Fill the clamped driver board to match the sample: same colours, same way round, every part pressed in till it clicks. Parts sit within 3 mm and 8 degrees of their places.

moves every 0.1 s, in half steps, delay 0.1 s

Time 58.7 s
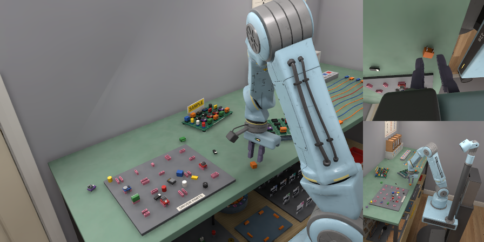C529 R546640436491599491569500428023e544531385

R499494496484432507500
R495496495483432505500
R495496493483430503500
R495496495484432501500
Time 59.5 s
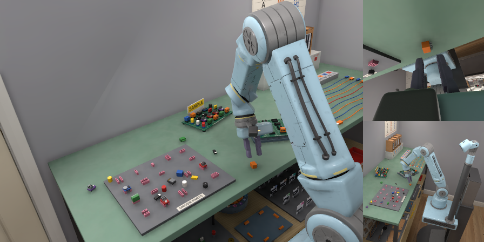C529 R544638434512592462595500531023e543535394

R495500493485432491500
R495500493488432488500
R495500495488432486500
R493500493490432486500
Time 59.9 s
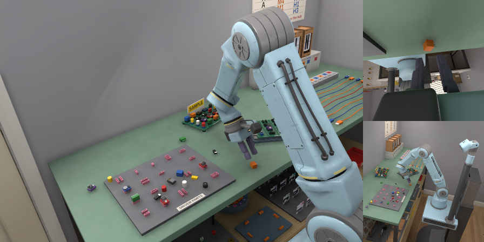C529 R543638433539586466566500575023e538537393

R495502493493432484500
R495502491495432483500
R495502493497432483503
R495502493501436484500
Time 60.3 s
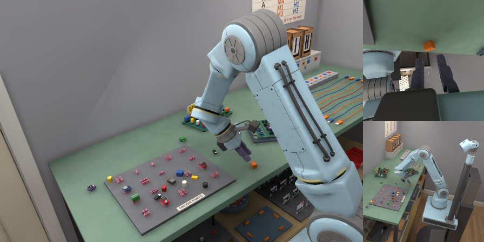C529 R542638431561578488520500598023e533536388

R495502495500446486500
R495504495502460490500
R496506497501476494500
R498504498500490498500
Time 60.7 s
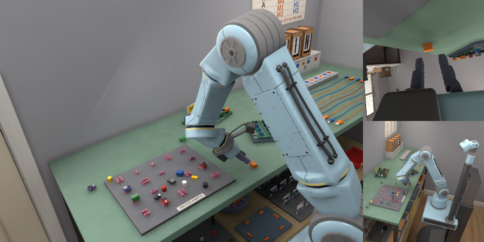C529 R541639430568571515479500598026e530535382

hold
hold
hold
R510510502
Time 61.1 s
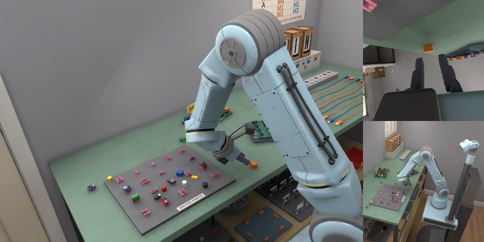C529 R541639429568571518474500597026e530535381

R520520501500500498500
R524522504e486510508
R522520504
R518518503
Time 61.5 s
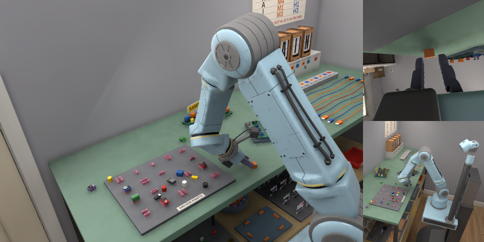C529 R545643430569570518474500597026e528537383

R511514504
R507508505
R503504505
hold
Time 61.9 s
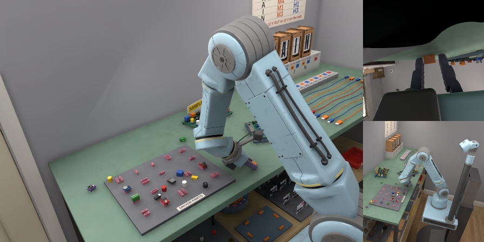C529 R547646431569570518474500597026e527538385

hold
R500500500500500500474
hold
hold
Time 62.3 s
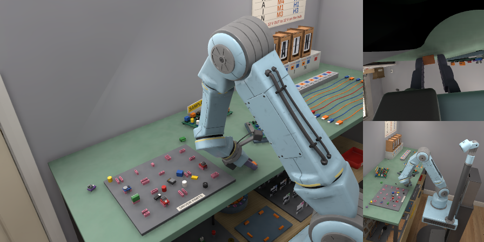C529 R547646431569570518474500597019e526539385

hold
hold
hold
hold
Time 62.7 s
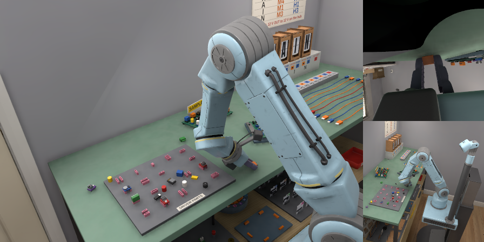C529 R547646431569570518474500597017e526539385

hold
R500484500
R502466502500502502500
R507448516498514514500
R513438533496528526500
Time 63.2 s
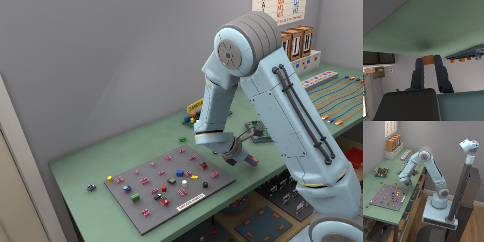C529 R547641432568572517476500597017e529536383

R518446548495542538500
R518464558498550544500
R523476567504554549500
R523484567508556550500
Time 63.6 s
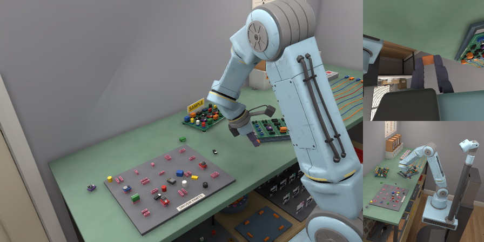C529 R551631443546589496509500600017e544531386

R523490567514556547500
R523496567519554544500
R523498567525554545500
R522500569529556542500
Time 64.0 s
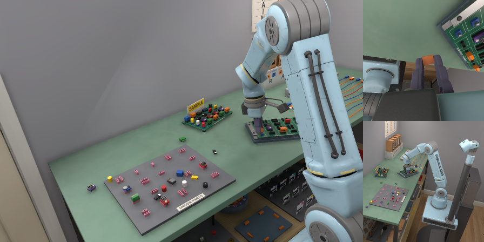C529 R556629458509599495549500587017e554531393

R522500569534556538500
R522502569537556535500
R522502563538552529500
R518504558539548523500
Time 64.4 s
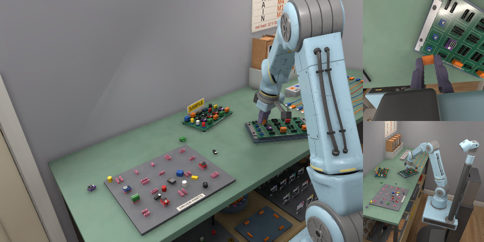C529 R561629473484596521580500560017e563531396

R515504551535542518500
R514504539527534511500
R511506532523530508500e529502507
R509506532523528508500
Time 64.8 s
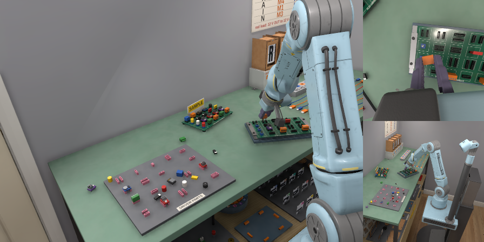C529 R564629484483586548594500534017e568532397

R509506530521524506500
R508508526516518503500
R508510524512514500500
R508508526512514500500
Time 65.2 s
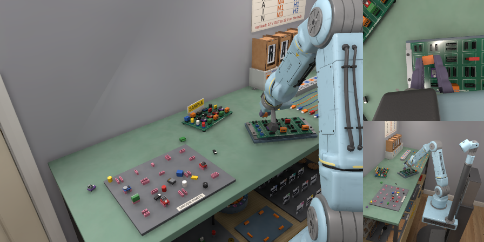C529 R566631490489578562598500518017e578533400

R508506526514514502500
R506508525514512502500
R504516521510508502500e528520525
R502518513504504501500
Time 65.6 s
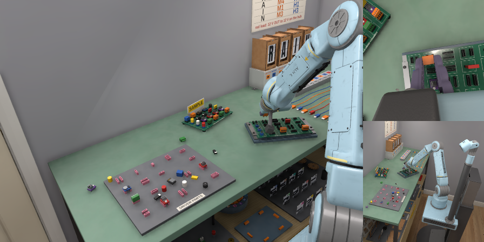C529 R568633495495572569600500508017e592538405

R501512504502502500500
hold
hold
hold
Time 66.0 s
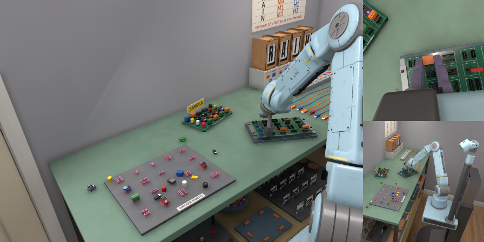C529 R568635497496571571600500506017e594540408

R500506500500502502500
R502512500
R502514500
R500512500
R500512500
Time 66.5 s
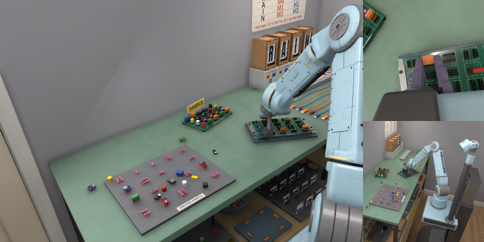C529 R568637497496571570600501505017e595541410

R500516500
R500518502
R500520502
hold
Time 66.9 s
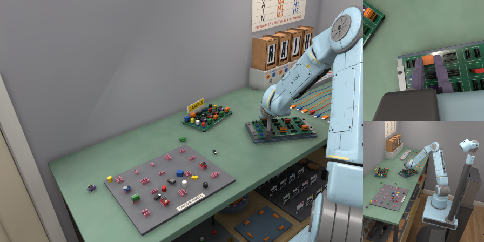C529 R568638497496570572600500506017e596542411

hold
R501518504
hold
R499516504
R500510502
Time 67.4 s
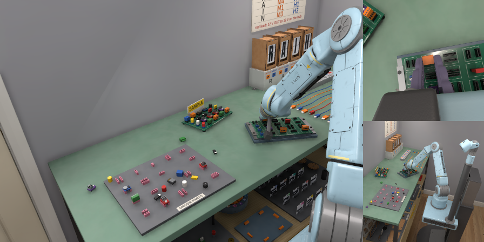C529 R568638497496570572600500506017e596543411

R500502500
R500496500
R500488500
R500482500
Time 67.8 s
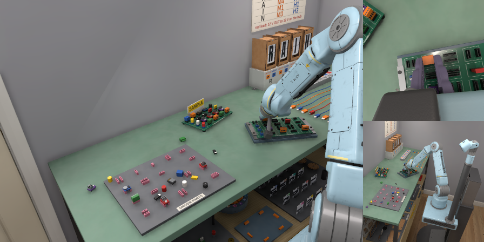C529 R568638497496571570600501506017e595542410

R500480500
R500488500
R500496500
hold
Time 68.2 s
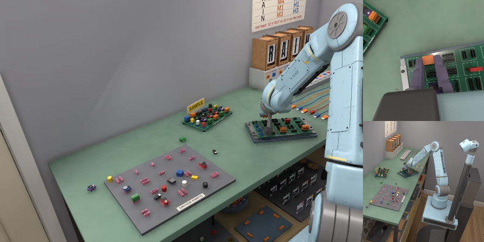C529 R568634497496571570600501506017e593540408

hold
R500508502
R499516504
R499518504
R502514500
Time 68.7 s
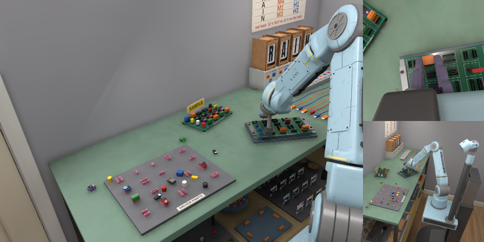C529 R568636497496571570600501506017e594541409

R500512498
R500514500
R500518502e514514511
R500522502e514516513
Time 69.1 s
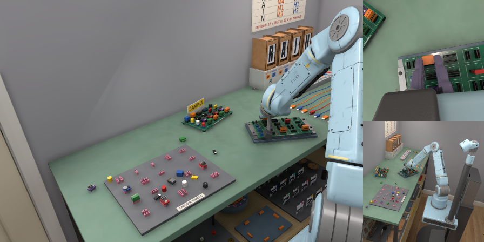C529 R568637497496570571600500505017e595542411

Re508512514
R499522504
hold
hold
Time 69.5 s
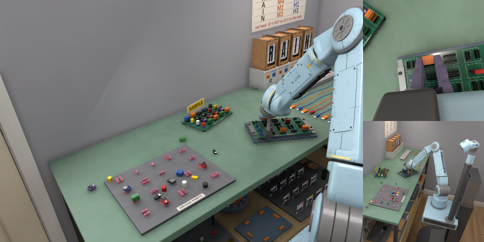C529 R568637497496569572600500505017e597543411

R500516502
R500508500
R500502500
R500494500
